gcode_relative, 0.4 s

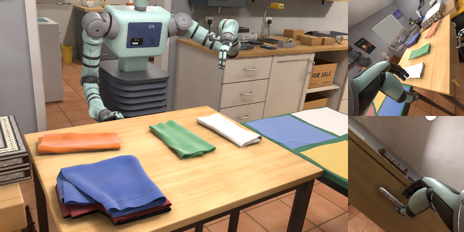R 469 -261 729, 84 14 -52, 53 0 85, 27, tips 13 20 104, 18 59 105, 3 60 105. L 537 174 984, 16 -13 -98, -75 63 -21, 43, tips 12 -12 105, 18 -67 105, 4 -67 105. Base. Camera 1657 -757 1311, -79 49 -37, 51 86 6

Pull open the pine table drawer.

T1 G91 G1 X18.6 Y2.9 Z-11.6 A0.0 B0.0 C0.0 S16.5
T1 M100 (thumb) 0.2 8.9 -1.4
T1 M100 (index) -0.1 -5.3 -1.5
T1 M100 (middle) 0.0 -2.0 -1.0
T2 G91 G1 X0.0 Y0.0 Z0.0 A0.0 B0.0 C0.0 S43.3
